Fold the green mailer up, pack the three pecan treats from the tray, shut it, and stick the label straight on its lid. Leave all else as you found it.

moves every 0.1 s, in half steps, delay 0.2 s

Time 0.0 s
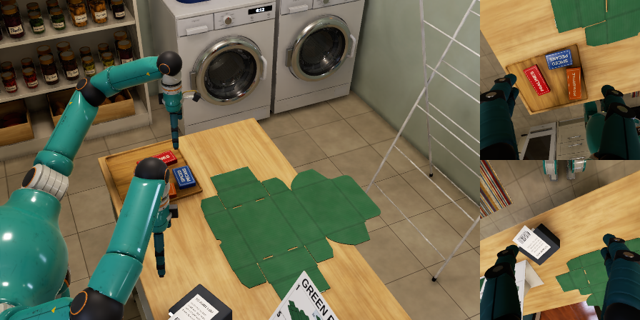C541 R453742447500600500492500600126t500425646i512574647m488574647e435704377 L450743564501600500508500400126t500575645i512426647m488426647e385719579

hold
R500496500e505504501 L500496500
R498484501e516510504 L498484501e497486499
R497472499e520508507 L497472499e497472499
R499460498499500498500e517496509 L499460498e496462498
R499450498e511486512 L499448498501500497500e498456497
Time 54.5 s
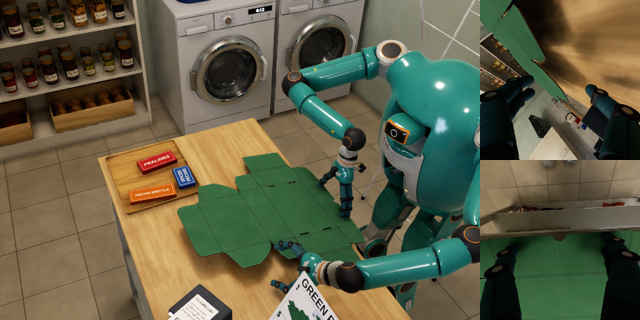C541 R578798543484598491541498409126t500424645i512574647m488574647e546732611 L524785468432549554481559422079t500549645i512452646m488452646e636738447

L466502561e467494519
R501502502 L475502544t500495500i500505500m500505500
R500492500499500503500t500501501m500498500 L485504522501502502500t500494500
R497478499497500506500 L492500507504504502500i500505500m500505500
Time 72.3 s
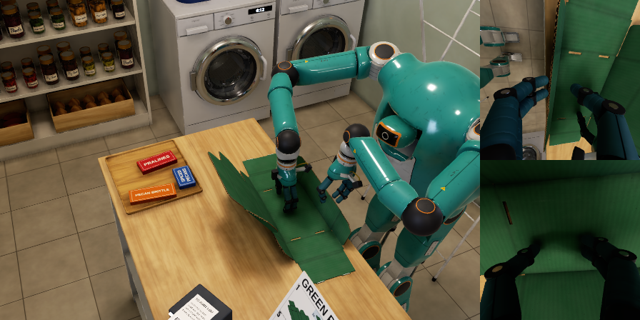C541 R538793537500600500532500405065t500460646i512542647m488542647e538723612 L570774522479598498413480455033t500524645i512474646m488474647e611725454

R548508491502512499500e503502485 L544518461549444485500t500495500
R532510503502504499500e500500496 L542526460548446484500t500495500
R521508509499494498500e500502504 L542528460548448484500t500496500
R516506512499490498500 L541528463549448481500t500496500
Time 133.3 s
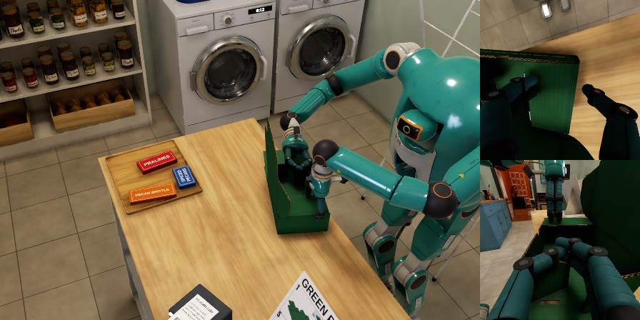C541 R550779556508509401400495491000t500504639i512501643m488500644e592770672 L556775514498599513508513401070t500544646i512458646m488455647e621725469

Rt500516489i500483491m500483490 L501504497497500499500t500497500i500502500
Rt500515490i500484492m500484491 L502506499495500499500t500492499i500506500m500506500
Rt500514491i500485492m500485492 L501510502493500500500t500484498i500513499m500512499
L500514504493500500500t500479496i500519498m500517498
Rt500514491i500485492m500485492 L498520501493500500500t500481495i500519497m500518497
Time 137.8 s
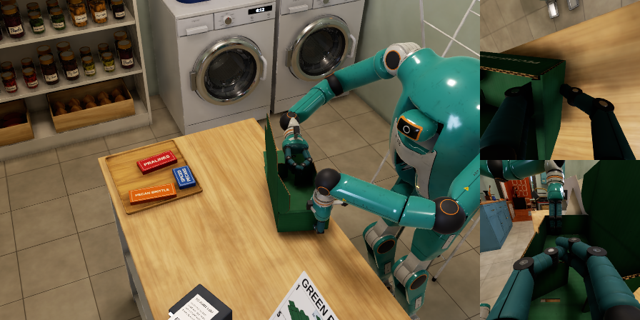C541 R550778556509509401400496491000t500503640i512502644m488500644e592769672 L557788508497597524508524403003t500507642i512487646m488487646e627734465

R501506497
R501492497e498494504
R499470503
R499448510
R500460512
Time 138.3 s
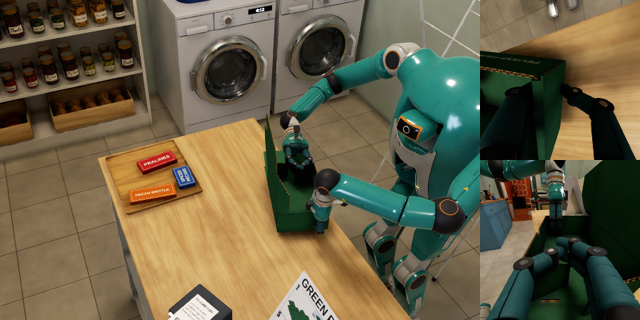C541 R550777556508509401401495491000t500503640i512502644m488500644e592768673 L557788507497597524508524403003t500507642i512487646m488487646e627734465

hold
R498500501 L500504500
hold
hold
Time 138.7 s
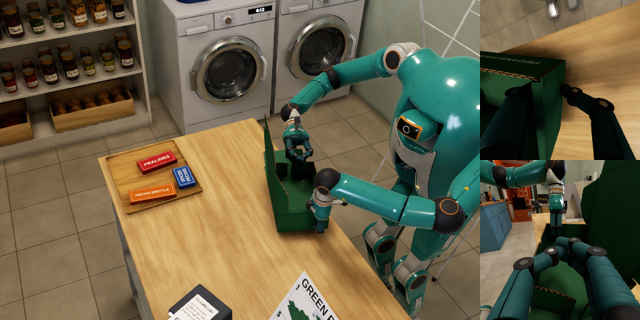C541 R550770558508509401401495491000t500503640i512502644m488500644e591764676 L557788508497597524508524403003t500507642i512487646m488487647e627734465

R495498499505496513500t500512493i500487493m500487493
R486494496512490530500t500506496i500492496m500492496
R478488494521486545500t500501500i500497499m500497499
R474484492526482557500t500495502i500502501m500502501
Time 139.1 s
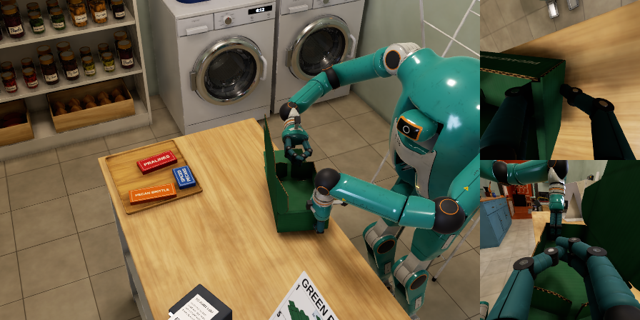C541 R549769558510512401401488489000t500502640i512502644m488500644e590764676 L557788508497597524508524403003t500507642i512487646m488487647e627734465

R472482491527480563500t500493503i500503502m500504502 Lt500484492i500520490m500520489
R472482491528480565500i500503501m500503501
R473482490528478565500t500494502e453436483
R476484486527478563500t500494502
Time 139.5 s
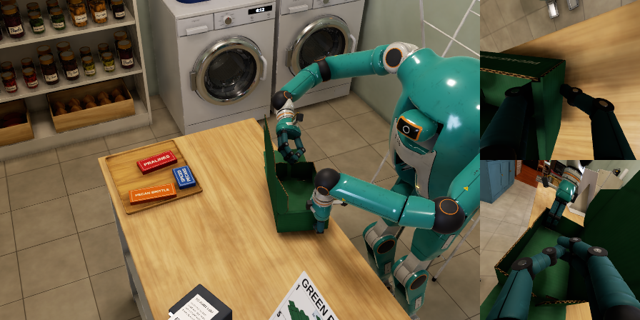C541 R543766556512534407418451471000t500500641i512504646m488503646e579753673 L557788508498597524508524403003t500507642i512487646m488487646e627734465

R481492474525472559500m500503501
R489500460523466556500
R493504448523462556500t500494502
R497506446521460553500
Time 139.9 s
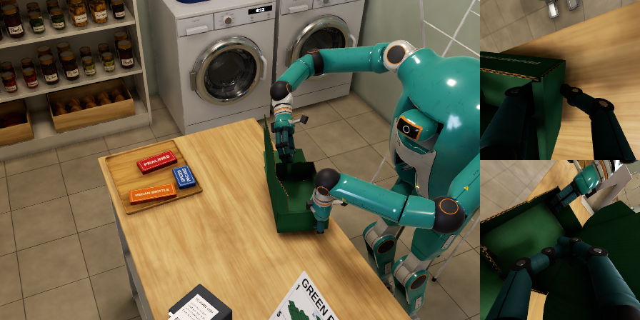C541 R539764552508556418456428447000t500499641i512504646m488503646e570742667 L557788508498597524508524403003t500507642i512487646m488487646e627734465

R497506455518466543500
R498506464511476531500i500502501m500504501
R500506463506488518500
R501506453t500503500i500497499m500497499
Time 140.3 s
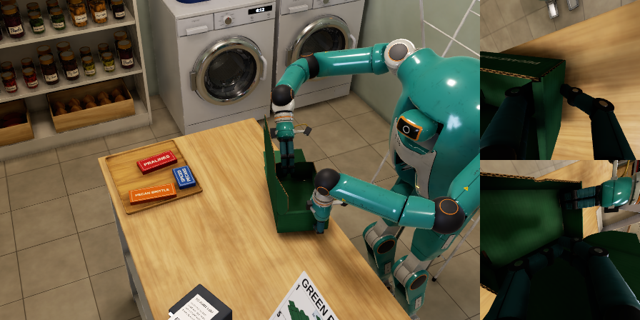C541 R538766541506569428500428431000t500495642i512506646m488505646e562738653 L557788507498597524508524403003t500507642i512487646m488487646e627734465

R499508429t500513494i500489495m500489495
R498514411t500521488i500482490m500482490
R498516404t500517490i500486492m500485492
R498518409t500509495i500492496m500491496
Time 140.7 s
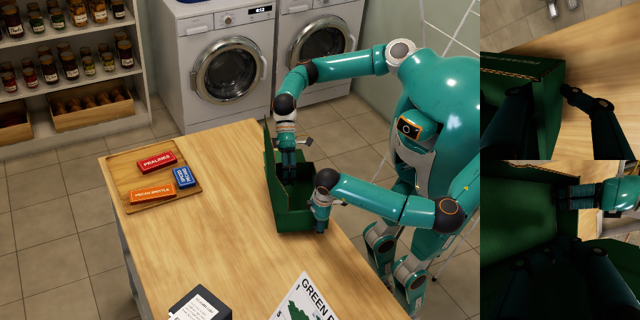C541 R538768528505571429506429430000t500497642i512503645m488503646e559739642 L557788508498597524508524403003t500507642i512487646m488487646e627734465

R499522429t500502499i500498499m500497499
R499524454t500496502i500503501m500502501
R500526479t500495502i500503501m500503501 L498502501496502500500
R501526495e502506496 L497504502491502501500
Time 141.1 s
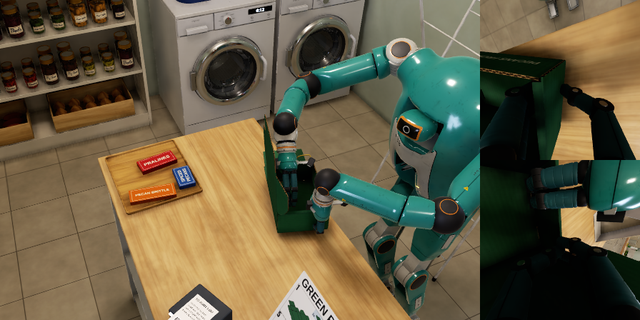C541 R538772511505571430506429429000t500498641i512503645m488503646e559740624 L557788507498597524508524403003t500507642i512487646m488487646e627734465

R501526502e502506503 L498504504490502499500
R500524504 L498502501490500499500
R501528509t500502499i500496499m500497499 L498502501493500500500
R499530510t500504499i500494498m500494498 L498500501494500501500t500487494i500514494m500515493
